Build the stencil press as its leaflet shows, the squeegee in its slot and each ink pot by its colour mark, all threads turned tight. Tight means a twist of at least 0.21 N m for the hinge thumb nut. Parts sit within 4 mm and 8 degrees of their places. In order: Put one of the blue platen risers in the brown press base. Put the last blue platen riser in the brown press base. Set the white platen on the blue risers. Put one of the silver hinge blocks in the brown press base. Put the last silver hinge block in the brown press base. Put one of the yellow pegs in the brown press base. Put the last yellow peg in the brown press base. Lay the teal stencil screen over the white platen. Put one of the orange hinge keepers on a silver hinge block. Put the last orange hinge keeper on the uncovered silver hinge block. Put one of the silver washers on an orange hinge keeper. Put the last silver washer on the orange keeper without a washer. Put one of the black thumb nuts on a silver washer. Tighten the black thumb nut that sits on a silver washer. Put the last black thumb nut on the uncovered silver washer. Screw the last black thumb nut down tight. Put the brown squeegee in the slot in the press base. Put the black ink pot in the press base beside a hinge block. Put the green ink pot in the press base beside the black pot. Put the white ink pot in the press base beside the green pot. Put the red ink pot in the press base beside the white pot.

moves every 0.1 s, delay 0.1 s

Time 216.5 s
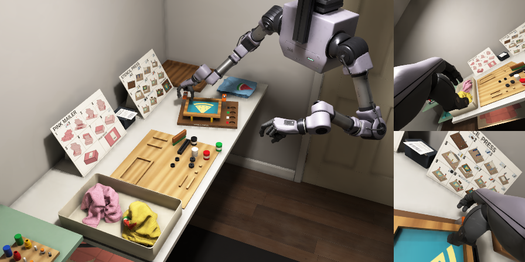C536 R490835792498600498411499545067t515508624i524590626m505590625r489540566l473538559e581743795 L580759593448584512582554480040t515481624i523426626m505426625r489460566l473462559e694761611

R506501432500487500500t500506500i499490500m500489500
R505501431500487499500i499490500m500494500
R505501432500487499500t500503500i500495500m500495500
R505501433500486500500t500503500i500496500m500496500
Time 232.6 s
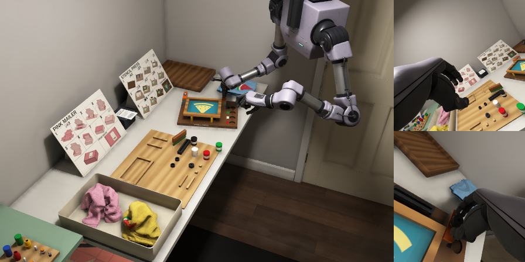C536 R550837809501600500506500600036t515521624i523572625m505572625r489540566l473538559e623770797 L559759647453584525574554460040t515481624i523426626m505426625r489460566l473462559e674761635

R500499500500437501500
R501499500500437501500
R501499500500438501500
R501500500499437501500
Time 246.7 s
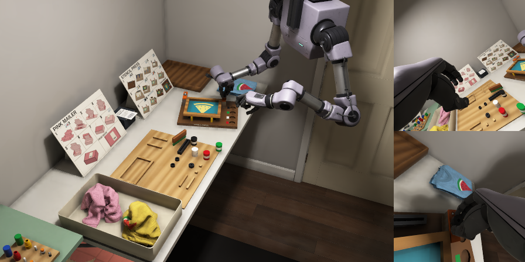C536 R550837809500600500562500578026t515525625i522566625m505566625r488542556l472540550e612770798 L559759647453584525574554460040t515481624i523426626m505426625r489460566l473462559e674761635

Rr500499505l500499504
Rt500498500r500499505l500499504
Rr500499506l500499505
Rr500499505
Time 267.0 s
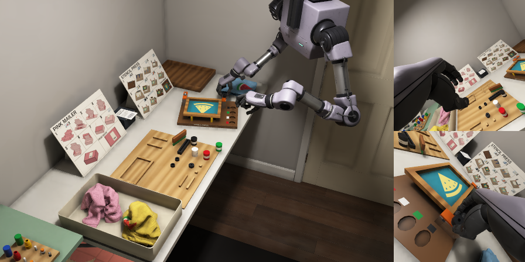C536 R550838809501600499400501496020t512529624i522564626m505564625r488543555l472540551e641749830 L559759647453584525574554460040t515481624i523426626m505426625r489460566l473462559e674761635

R500500501501523501500t510539481m500482491l500501500
R500500501501520500500
R500500501501518500500
R501500501500513500500t512539481
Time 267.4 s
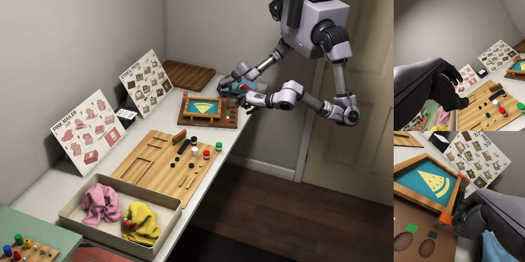C536 R550838808500600500404500528020t510529624i522563626m505564625r488543555l472541551e644754822 L559759647453584525574554460040t515481624i523426626m505426625r489460566l473462559e674761635

R501500501500508499500
R501500501500507499500
R501500501501507499500t514539481m500481491
R501500502501507500500
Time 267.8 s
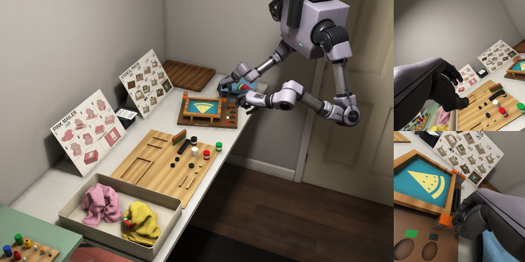C536 R550838808500600499408500539020t510529624i522563626m505565625r488543555l472541551e644756819 L559759647453584525574554460040t515481624i523426626m505426625r489460566l473462559e674761635

R501500502500507500500
R502500503500507499500t506537482
R502500503501507499500
R502500503501507499500
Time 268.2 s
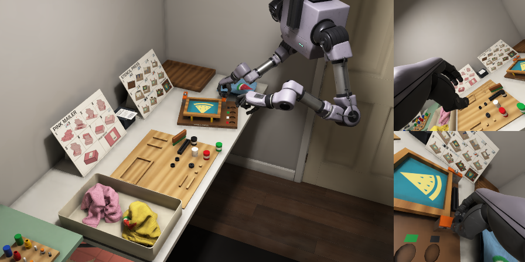C536 R549838808500600499412500547018t517530624i522561625m505565625r488543555l472541551e644757816 L559759647453584525574554460040t515481624i523426626m505426625r489460566l473462559e674761635

R502500503501507499500
R503500503500507499500
R503500503500510500500t505537482i498481492m500480490
R503500503500515500500
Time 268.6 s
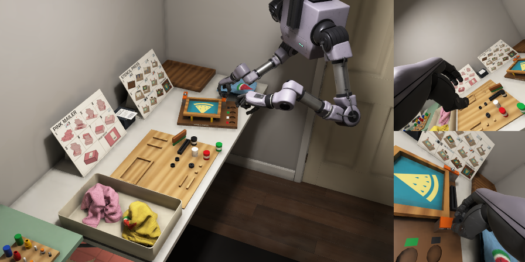C536 R549838808500600499417500555018t516530624i522561625m505565625r488543555l472541551e643758814 L559759647453584525574554460040t515481624i523426626m505426625r489460566l473462559e674761635

R503500503501516499500
R503500504501513499500
R503500504501509499500
R504500504501508499500
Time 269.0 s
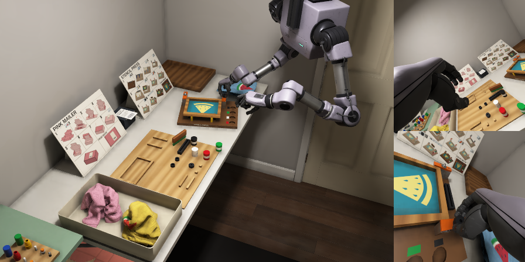C536 R549838808499600500427500568018t513530623i522561625m505566625r488543555l472541551e642761810 L559759647453584525574554460040t515481624i523426626m505426625r489460566l473462559e674761635

R501500502500500500500
R501500502500497500500t510537483m500477489
hold
hold
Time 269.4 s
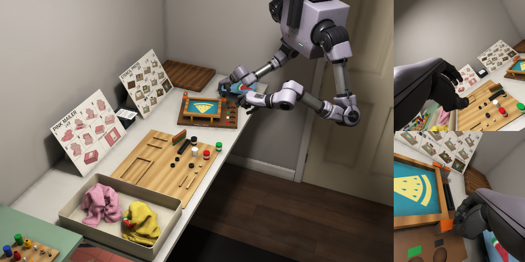C536 R549838808498600499428499569018t513530624i522560625m505566625r488543555l472541551e642761809 L559759647453584525574554460040t515481624i523426626m505426625r489460566l473462559e674761635

hold
R502500502500508499500
R502500502500515500500
R502500501500513500500
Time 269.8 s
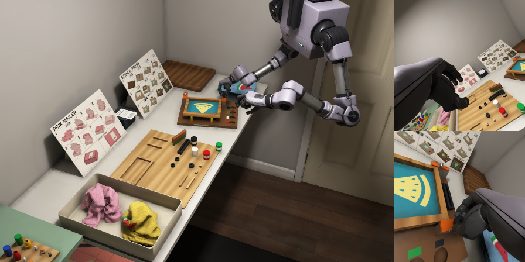C536 R549838808499600499430499571018t513530624i522560625m505566625r488543555l472541551e642762809 L559759647453584525574554460040t515481624i523426626m505426625r489460566l473462559e674761635

Rt511538482i499484493
hold
hold
R501500501500500500500
hold
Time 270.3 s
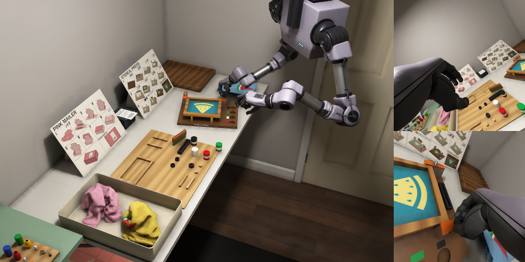C536 R548838808498600499438499578018t512530624i522559625m505566625r488543555l472541551e640763806 L559759647453584525574554460040t515481624i523426626m505426625r489460566l473462559e674761635

Rt513538482
hold
R500500500500500500500
hold
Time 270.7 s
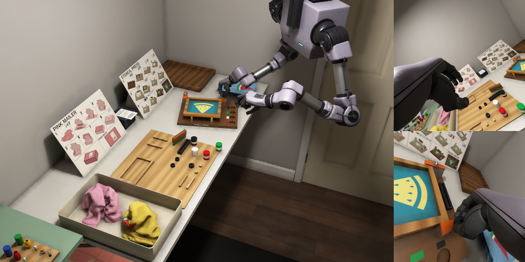C536 R548838808498600499437499578018t513530624i522559625m505566625r488543555l472541551e641763807 L559759647453584525574554460040t515481624i523426626m505426625r489460566l473462559e674761635

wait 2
Rt509528489i499489496m500483493
Rt503508498i500497499m500495498
Rt500499500i500501500m500501500
hold
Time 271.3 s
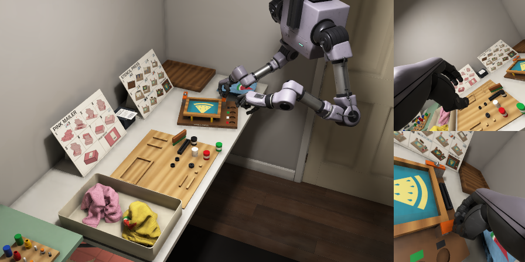C536 R548838808498600499436499577020t513528624i522560625m505567625r488543555l472541551e641763807 L559759647453584525574554460040t515481624i523426626m505426625r489460566l473462559e674761635

Rt501500500i500501500
Rt501500500i500501500m500501500
Rt501498500i500503500m500503500
Rt501493500i501509500m500507500r500499503l500499503
Rt501493500i501512500m500507500r500498506l500499504
Rt501496500i501508500m500503500r500497507l500499504
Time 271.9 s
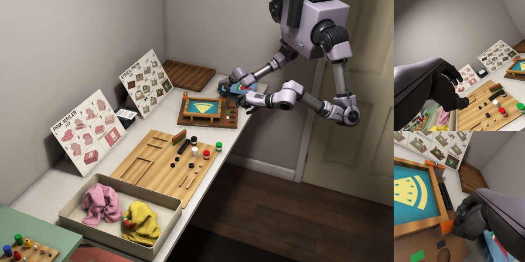C536 R548838808498600499437499578028t514525624i522565625m505571626r488542556l472540551e641763806 L559759647453584525574554460040t515481624i523426626m505426625r489460566l473462559e674761635

Ri500503500r500499506l500499504
Rt501501500m500498499r500500504l500499504
Rm500498499r500500503l500499503
Rm500498500l500499502
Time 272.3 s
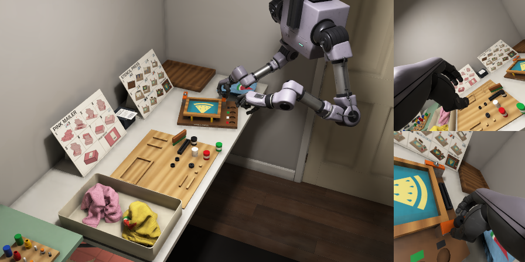C536 R548838808498600499437499578038t514521624i523573625m505574625r489540564l473539557e641763806 L559759647453584525574554460040t515481624i523426626m505426625r489460566l473462559e674761635

hold
Rl500499501
hold
R500497501
R501488501500502499500
R502478501t500498500i500502500m500502500
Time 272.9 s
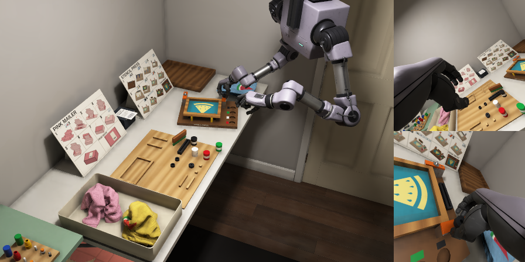C536 R548838808498600499437499578036t515521624i523573625m505572625r489540566l473537559e641763807 L559759647453584525574554460040t515481624i523426626m505426625r489460566l473462559e674761635

R502474501
R501477501
R500487500
hold
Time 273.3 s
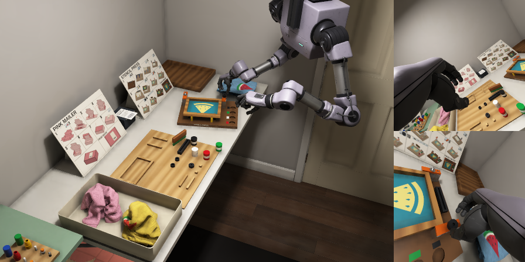C536 R549829808498600499438500579040t515520624i523574625m505574625r489540566l473537559e642761810 L559759648453584525574554460040t515481624i523426626m505426625r489460566l473462559e674760635

hold
R500500500
B501501502
B508506511
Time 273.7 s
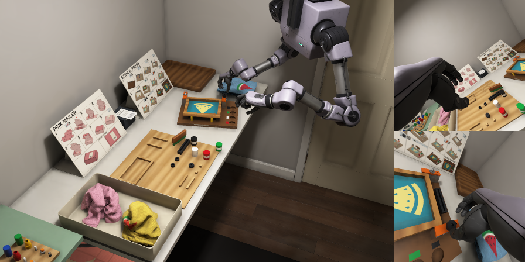C536 R549827808498600499438500579040t515519624i523574625m505574625r489540566l473537559e642761810 L559759647453584525574554460040t515481624i523426626m505426625r489460566l473462559e674761635

B520515527
B532525545
B540533557
B543536562
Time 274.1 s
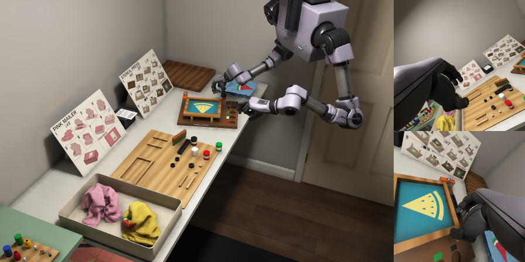C536 R536827789498600499432500573040t515519624i523574625m505574625r489540566l473537559e632761802 L561759630451584521578554467040t515481624i523426626m505426625r489460566l473462559e676761630

B541535559
B535529550
B523519533
B510508515
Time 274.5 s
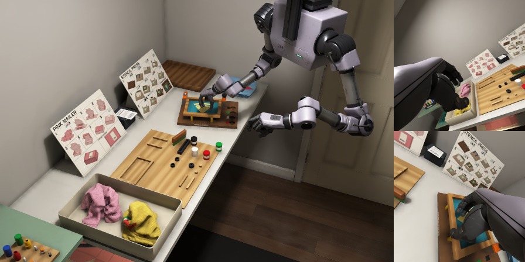C536 R520827755499600499422500562040t515519624i523574625m505574625r489540566l473537559e611761780 L568759602448584514581554478040t515481624i523426626m505426625r489460566l473462559e682760617

hold
hold
R500500500500500500500
hold
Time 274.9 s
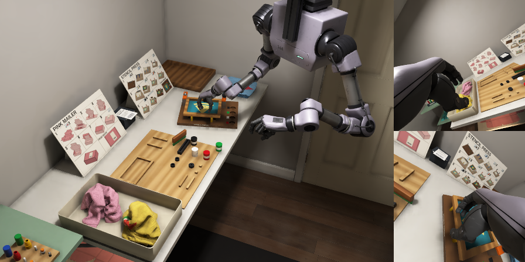C536 R518827750499600499420500560040t515519624i523574625m505574625r489540566l473537559e608761776 L570759598448584512582554480040t515481624i523426626m505426625r489460566l473462559e684761615

R500500500
hold
hold
R498501490500494500500
R495503478500486500500
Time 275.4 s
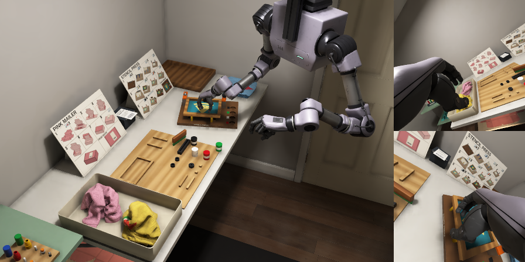C536 R518827750499600499420499560040t515519624i523574625m505574625r489540566l473537559e608761776 L570759598448584512582554480040t515481624i523426626m505426625r489460566l473462559e684761615

R493505464500478500500
R491506457500473500500
R489507450500469500500
R488507446500467500500
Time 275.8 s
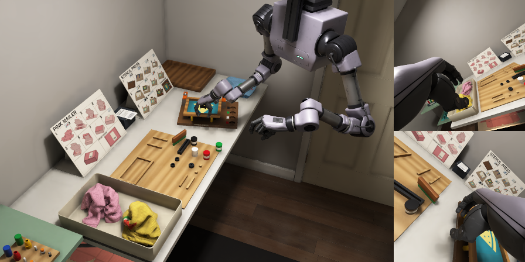C536 R515830735499600500405500531040t515519624i523574625m505574625r489540566l473537559e609764769 L570759598448584512582554480040t515481624i523426626m505426625r489460566l473462559e684761615

R488507445499466500500
R489507446499466500500
R488507445499466500500
R488507445499466500500
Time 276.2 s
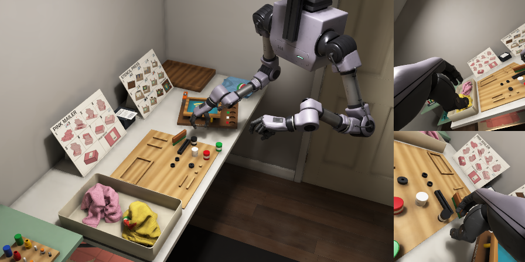C536 R511833713500600500401500484040t515519624i523574625m505574625r489540566l473537559e606769756 L570759598448584512582554480040t515481624i523426626m505426625r489460566l473462559e684761615

R488507444499465500500
R488507446500466500500
R488507445500466500500
R488507444499465500500
